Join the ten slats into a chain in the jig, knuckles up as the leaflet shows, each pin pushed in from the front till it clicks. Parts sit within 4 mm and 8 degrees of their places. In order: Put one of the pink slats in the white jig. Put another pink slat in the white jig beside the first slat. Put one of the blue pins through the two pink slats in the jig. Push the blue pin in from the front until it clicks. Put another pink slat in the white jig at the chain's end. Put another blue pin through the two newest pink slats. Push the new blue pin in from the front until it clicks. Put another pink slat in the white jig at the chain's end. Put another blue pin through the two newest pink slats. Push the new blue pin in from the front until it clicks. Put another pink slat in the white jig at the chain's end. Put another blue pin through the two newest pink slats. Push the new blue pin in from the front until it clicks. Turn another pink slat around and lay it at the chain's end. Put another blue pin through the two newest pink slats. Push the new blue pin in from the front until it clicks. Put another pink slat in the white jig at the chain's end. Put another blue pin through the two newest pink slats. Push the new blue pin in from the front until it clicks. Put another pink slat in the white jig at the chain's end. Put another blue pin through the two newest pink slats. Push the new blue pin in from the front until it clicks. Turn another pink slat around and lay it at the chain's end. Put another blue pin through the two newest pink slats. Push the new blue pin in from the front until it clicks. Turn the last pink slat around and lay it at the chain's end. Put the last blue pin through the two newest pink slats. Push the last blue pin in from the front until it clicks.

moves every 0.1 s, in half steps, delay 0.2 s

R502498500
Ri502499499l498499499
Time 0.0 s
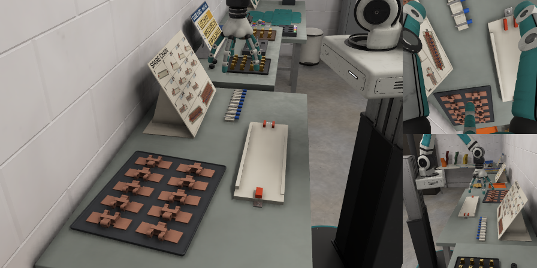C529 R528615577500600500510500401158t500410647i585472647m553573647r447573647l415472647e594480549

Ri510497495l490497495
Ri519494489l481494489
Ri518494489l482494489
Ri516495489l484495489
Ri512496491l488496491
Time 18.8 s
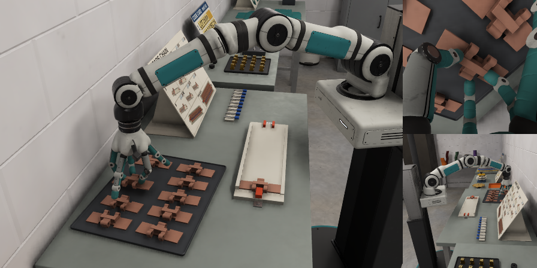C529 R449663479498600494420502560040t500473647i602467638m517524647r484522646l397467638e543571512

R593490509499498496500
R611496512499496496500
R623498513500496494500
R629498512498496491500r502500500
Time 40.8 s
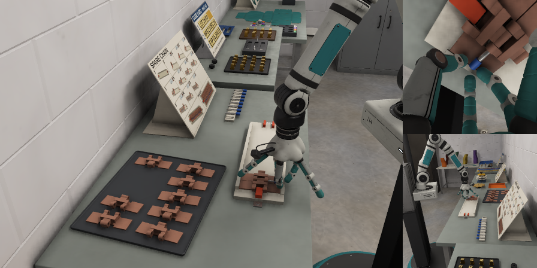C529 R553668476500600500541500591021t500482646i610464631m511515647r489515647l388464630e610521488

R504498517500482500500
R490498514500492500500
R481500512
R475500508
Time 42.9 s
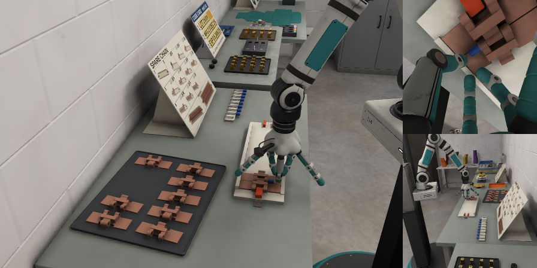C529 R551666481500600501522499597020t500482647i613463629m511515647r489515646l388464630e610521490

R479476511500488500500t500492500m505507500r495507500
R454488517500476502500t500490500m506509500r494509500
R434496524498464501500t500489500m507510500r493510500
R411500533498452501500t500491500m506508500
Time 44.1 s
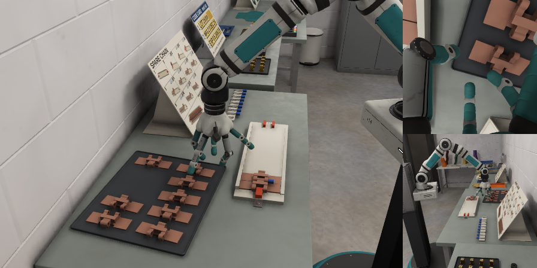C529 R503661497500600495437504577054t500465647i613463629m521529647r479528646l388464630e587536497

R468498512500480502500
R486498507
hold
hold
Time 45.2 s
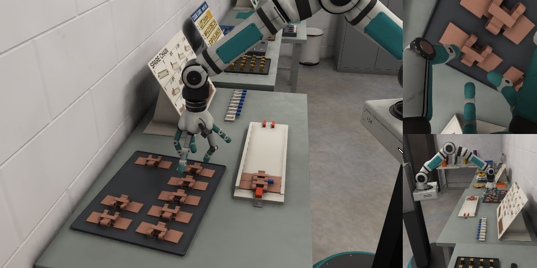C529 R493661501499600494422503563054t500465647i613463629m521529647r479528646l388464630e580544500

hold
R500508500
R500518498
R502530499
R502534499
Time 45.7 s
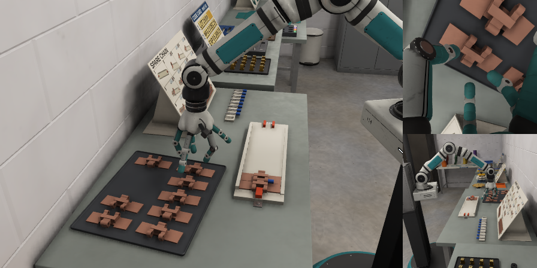C529 R493662501499600494422503563054t500465647i613463629m521529647r479528646l388464630e579544500

R502530500500500502500
R502522500
R502510500
hold
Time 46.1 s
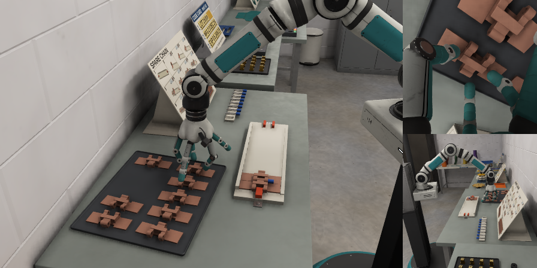C529 R493668500499600494422503563054t500465647i613463629m521529647r479528646l388464630e577547500

hold
Rt500503500m498497500r502498500
Rt500505500m497496500r503496500
Rt500505500
Rt500505500m497496500r503496500
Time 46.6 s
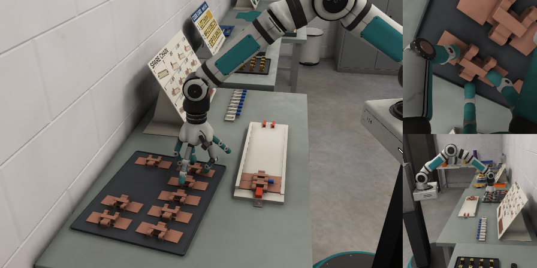C529 R493670500498600494422502563053t500466647i613463629m520528647r480528646l388464630e577548500

Rt500501500m499499500r500499500
Rt500503499i496501503m498497499r502498499l503501503
Ri494502505l506502505
Rt500504499i494502505m498497499
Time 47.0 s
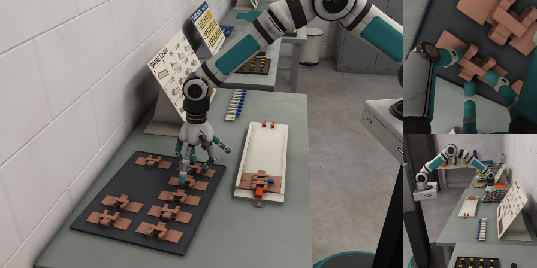C529 R493670500498600494422502563043t500471647i613463629m518525647r483524646l388464630e577548500

Rr501499500l504501503
Ri496502503l505501503
Ri496502503l504501503
R501490502i496501503m498496499
R501476502
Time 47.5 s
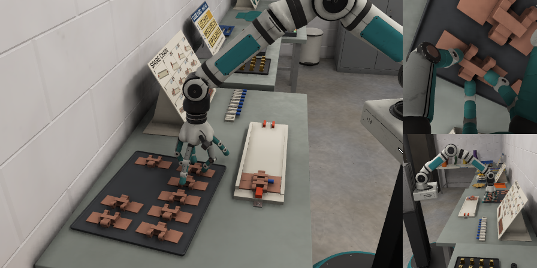C529 R493670500498600494422502563041t500472647i605466635m517524647r484523646l396466636e577548500

R506460501
R510452501500498500500
R527458499500496498500
R552474497500496494500
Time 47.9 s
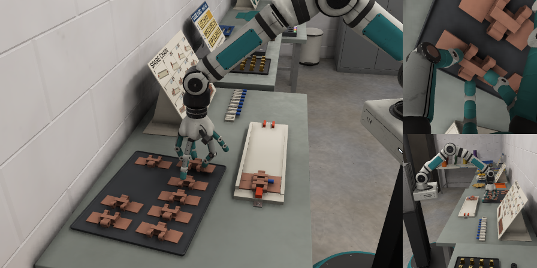C529 R493664500498600494422502563041t500472647i602466637m517524647r484523646l397467637e578546500

R580488494498494493500
R607496492496490491500
R624498491495490488500
R627500489495490488500
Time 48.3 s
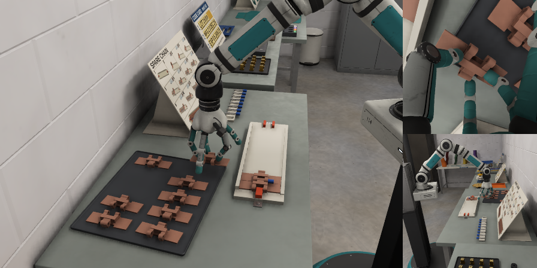C529 R506660499502600493420506559041t500472647i602466638m517524647r484523646l397467637e585538499

R616500490497490489500
R597500492497492489500
R572500494496494491500
R548500498
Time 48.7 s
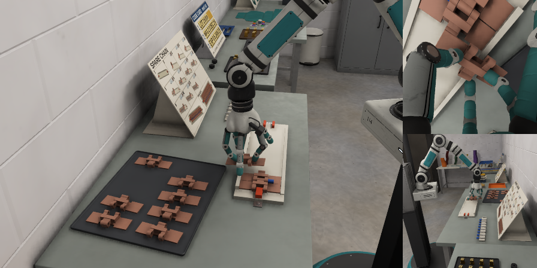C529 R532660497510599491416513553041t500472647i602466638m517524647r484523646l397467637e597528499

R531498500499498496500
R518498501
R510500501
hold
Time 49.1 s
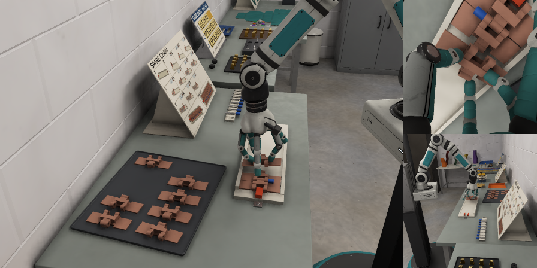C529 R541660496514598490416517551041t500472647i602466638m517524647r484523646l397467637e602525498

R502498500500498500500
Rm499496499l501500501
hold
R502500500
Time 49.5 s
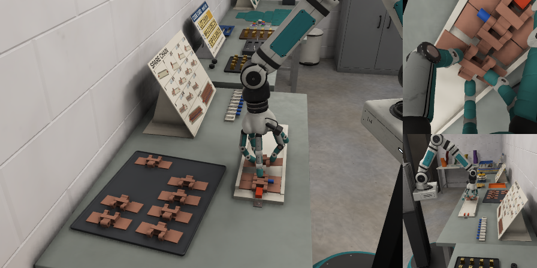C529 R542660496514598490415518550041t500472647i602466638m517524647r484523646l397467637e603525498

R502506500500500498500
R502512500
R502514500500500498500
R500508500
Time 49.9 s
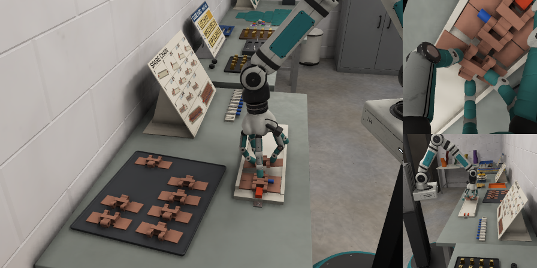C529 R542661495515598490415518550041t500472647i602466638m517524647r484523646l398467638e602525498

R498504501
R497502503
R500502502
R502502500
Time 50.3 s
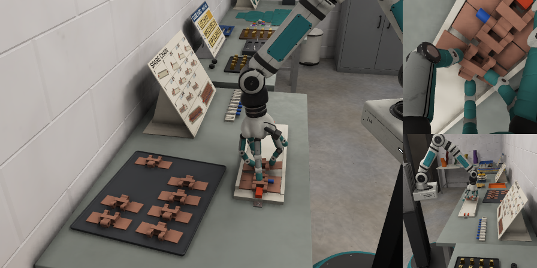C529 R541663495516598490415519550041t500472647i602466638m517524647r484523646l398467638e600526498

R504500501
R506502501500500502500
R504506501500500506500
R504508501503500511500
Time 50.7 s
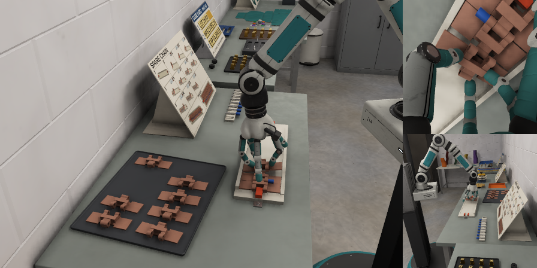C529 R541664495516598490415519550041t500472647i602466638m517524647r484523646l398467638e599527498

R506508500504500517500
R506506500503500519500
R506504501504500517500
R504504501503500511500
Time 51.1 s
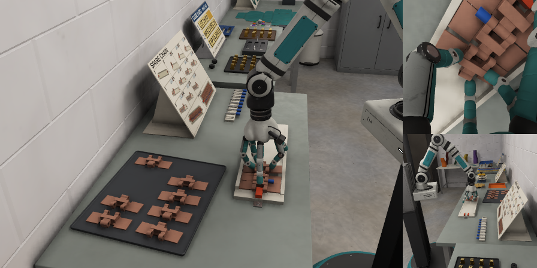C529 R542666495506600492414509550041t500472647i602466638m517524647r484523646l398467638e602525498

R502506500500500506500
R502506500501500504500
R502502499
Rt500501500m499498499
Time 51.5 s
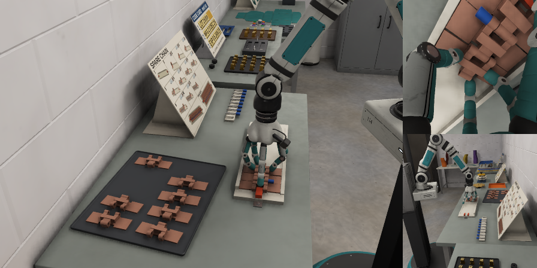C529 R542668495499600494414502550041t500472647i602466638m517524647r484523646l398467638e604524497

Rt500501500m500501500
R502498500t500499500r500501500
Rm501501500r499501500
Rt500499500r499502500
Rt500498500m501501500r499502500
Rt500497500m502502500r498503500
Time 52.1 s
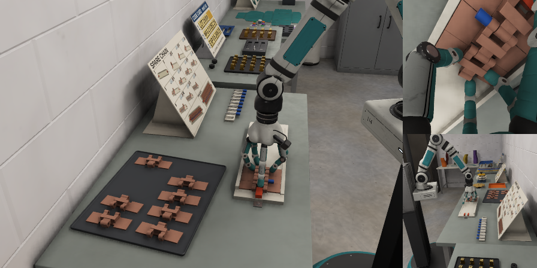C529 R542668495498600495414501550044t500471647i602466638m518525647r483524646l398467638e604524497

Rt500497500i503499498r498502500l497499498
Ri507498495l493498495
Ri508498494l492498493
Ri507498494m500500499
hold
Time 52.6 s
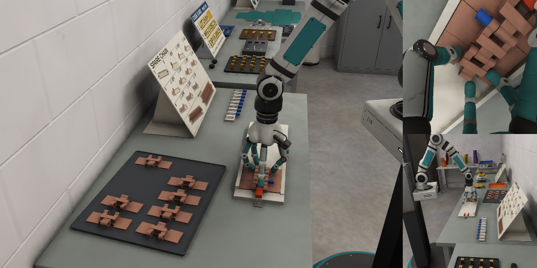C529 R542668495498600495414501550049t500467647i606465635m520527647r482526646l393465635e604524497

Ri503499497r499501501l493498494
hold
hold
R502484500l497499497
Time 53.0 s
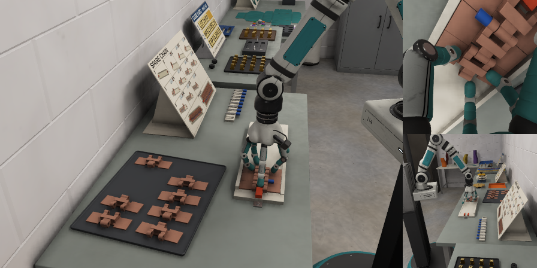C529 R542668495498600495414501550050t500467647i612464630m520527646r481527647l391465633e604524497

R501470502
R501464511500502500500
R502468525498506500500t500503499m499499500r501498499
R504480550498514500500t500506499m497496500r503495499
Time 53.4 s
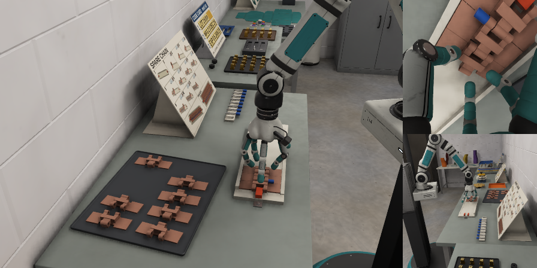C529 R542664495498600495414501550050t500467647i612463629m520527646r481527647l388464630e606522497

R503492575500522500500t500509500m495493500r505492500
R505500602500532500500t500511500m494492500r507491500
R507502619500536500500t500510500m494491500r507491500
R507502628500538502500t500505500m497496500r503496500
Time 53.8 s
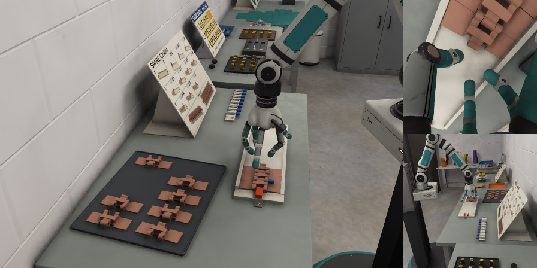C529 R542661507498600494421502561037t500475647i613463629m516523647r484522647l389464631e610521501

R506502630500540502500t500503500m497496500r503496500
R506502630500540500500t500501499m499499499r501498499l499499499
R506502630500540500500t500503498i497501503m498497498r502497498l501500501
R506502630500540500500t500501500i501500500m498498500r501499500l499499498
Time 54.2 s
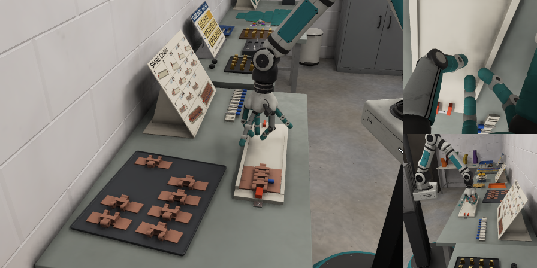C529 R543661534495600493441503581022t500482647i613463629m512516647r489515647l389464631e609522511

R506502630500540500500t500501500i500500501m499499500r501499500l499500499
R507502628500538500500t500501500i496501503m499499500r501499500l501500501
R507502628500538500500t500499501i500500499m500500501r500500501l497499497
R507502628498540500500t500501500i501500499m500499500r500499500l497499497
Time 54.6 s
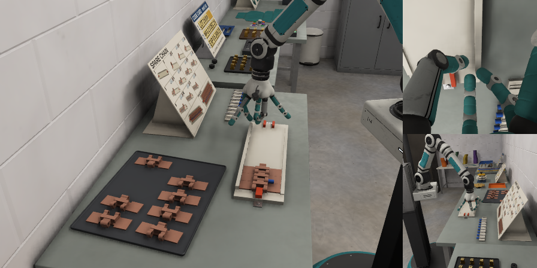C529 R544662562494600494467504594018t500484646i613463629m510514646r490513646l390464632e607527523

R507502628498540500500t500502499i502499498m499498499r501498499l500500499
R507502628498540501500t500499500i506498494m500499500r500501500l497499497
R507502628500538502500i504499496r500501501
R507502628500538500500t500498501i503499498r499501501l497499498
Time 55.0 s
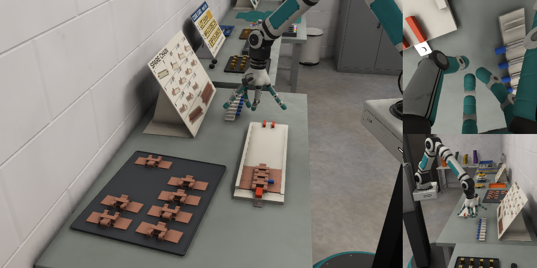C529 R545663590492599493496506600015t500485645i608465633m510513646r491512646l391464633e606534536

R507502626498540500500i502499498l496499496
R507502626498540501500i504499496l498500498
R506502623498538501500i503499497
R505502611498534501500l499500499
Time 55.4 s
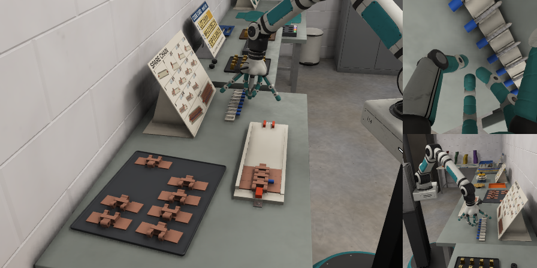C529 R546664617490599494525509596018t500483646i610464631m510514647r490513647l388464630e605545550

R505500592500528500500
R504498565500520500500
R503498538500512500500
R504498517502506500500
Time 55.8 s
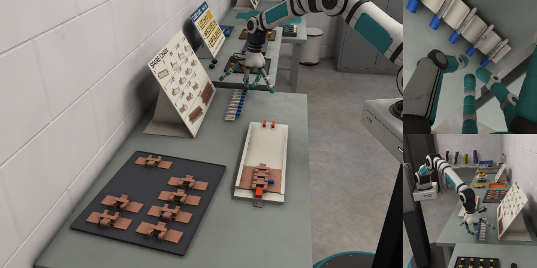C529 R547664640489599494547511588018t500483646i613463629m510514647r490513647l387464629e605561563

R503498505
hold
hold
hold
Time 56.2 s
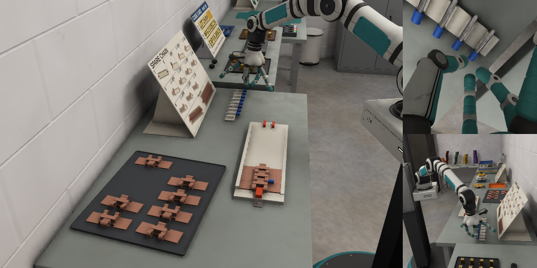C529 R548664644488599495550511586018t500483646i613463629m510514647r490513647l387464629e605566566

hold
R501496496
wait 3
R499508498
R496516499
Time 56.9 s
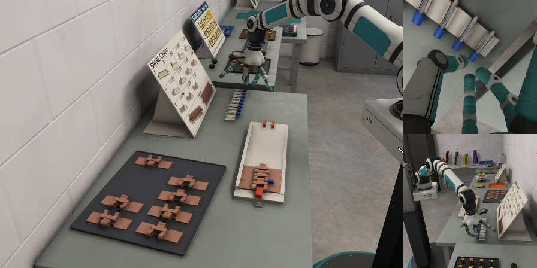C529 R547664643488599495550510586018t500483646i613463629m510514647r490513647l387464629e605566565

R494522500
R494522500500500502500
R499522498
R500516498
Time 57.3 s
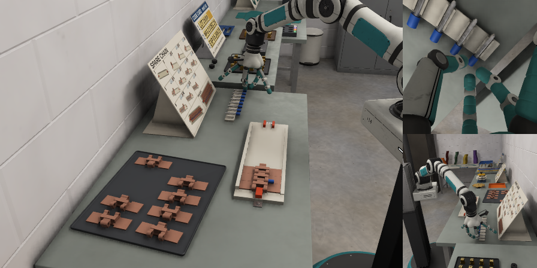C529 R546667644488599495550510586018t500483646i613463629m510514647r490513647l387464629e604568566

hold
hold
R502498499t500501500m499499500r501498500
Rt500505500m497496500r503496500
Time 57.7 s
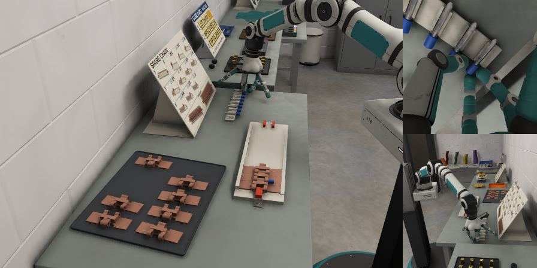C529 R546671644488599494550511586018t500483646i613463629m510514647r490513647l387464629e603571567

Rr503496500
Rt500505500m497496500r504496500
Rt500501500r504495500
Rt500501499m499498499r501499499
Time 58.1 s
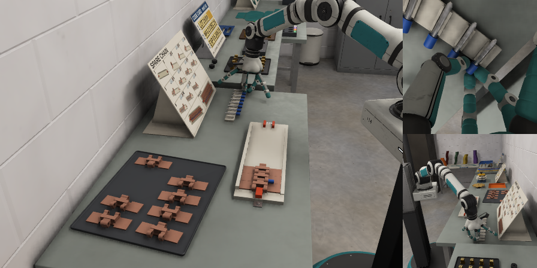C529 R546671644488599494550511586010t500487647i613463629m508511647r492510647l387464629e603571567

Rt500503498i498501502m498498498r501499498l502501502
Ri496501503l504501504
Rt500502499i496501504l504501504
Rt500502499i497501503l504501503
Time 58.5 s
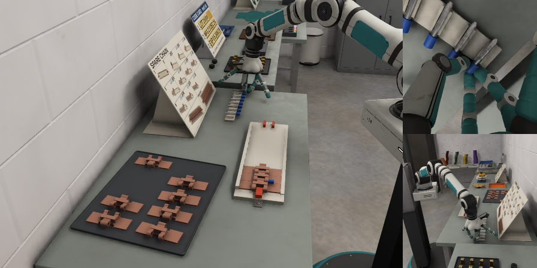C529 R546672644488599494550511586009t500487647i611464631m508510647r493509647l388464630e603571567

Ri498501502l501500501
R502496499i499500500
R502482499l501500501
R502466499i499500500l500500499
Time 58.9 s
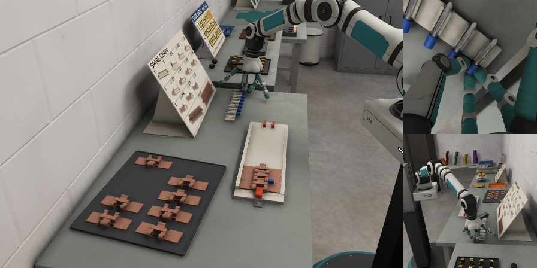C529 R546671644488599494550511586009t500487647i608465633m508510647r493509647l391465633e603571567

R502454492
R503454482l500500499
R507466458l501500501
R510480430500498498500
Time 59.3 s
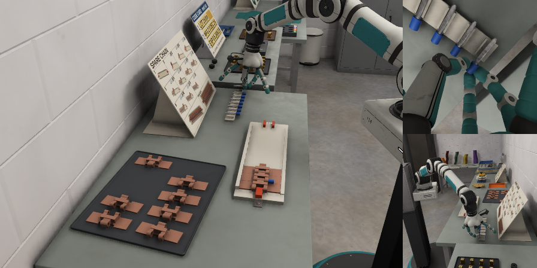C529 R546665643488599495550511586009t500487647i607465634m508510647r493509647l392465633e604567566

R513490400
R514496380502498499500
R517498370502498499500
R517498368500498498500
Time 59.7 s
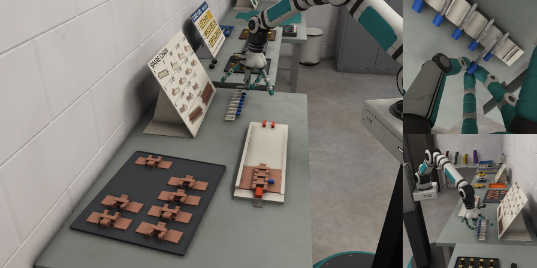C529 R548661626488599495550510586009t500487647i607465634m508510647r493509647l392465634e606553557

R517498368500498498500
R515498370500498498500
R515498368500498498500
R517498368500498498500
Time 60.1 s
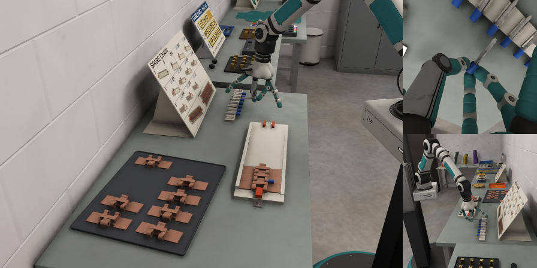C529 R551661598489599497548508587009t500487647i607465634m508510647r493509647l393465634e609536542

R517498370499496498500
R517498370499496498500
R517498370500498498500
R517498370500498498500
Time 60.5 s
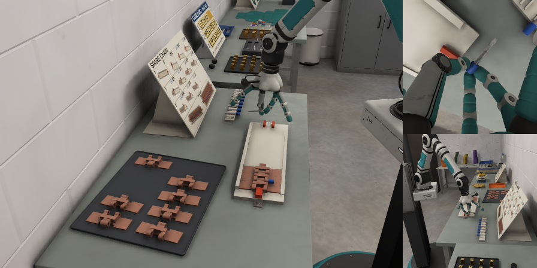C529 R554661570491600498547506588009t500487647i607465634m508510647r493509647l393465634e612526528

R515500370500498498500
R515500370
R517500370500498498500
R517498370
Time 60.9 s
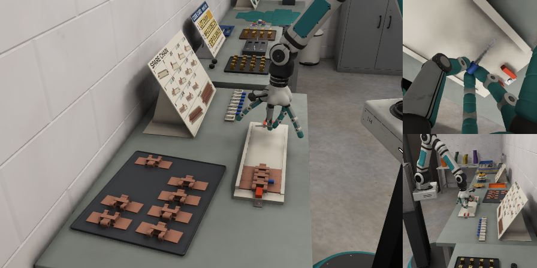C529 R557662542492600499546504589009t500487647i607465634m508510647r493509647l393465634e616520514

R517498370498498500500
R514500372499498498500
R514500373499498498500
R512500379500498498500
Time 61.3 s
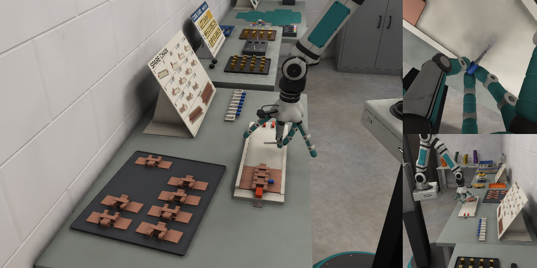C529 R560662514493600500544503590009t500487647i607465634m508510647r493509647l393465634e621516503

R509506399
R505516423499498498500
R498522452
R494522476
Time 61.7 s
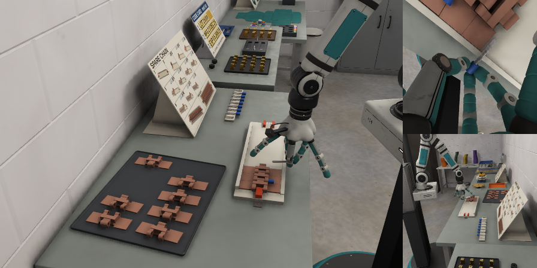C529 R562663491495600502544501590009t500487647i607465634m508510647r493509647l393465634e623516495

R496518493496500499500
R497510497
R498504500498500500500
hold
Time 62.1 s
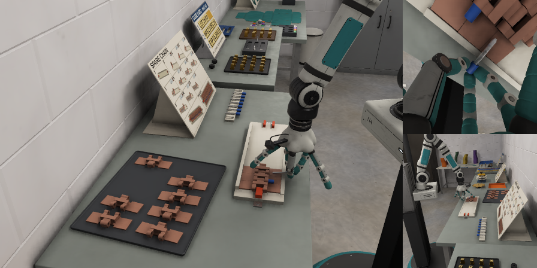C529 R561667485496600501543501590009t500487647i607465634m508510647r493509647l393465634e617518492

R501498502
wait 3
R501500504
hold
R501498504
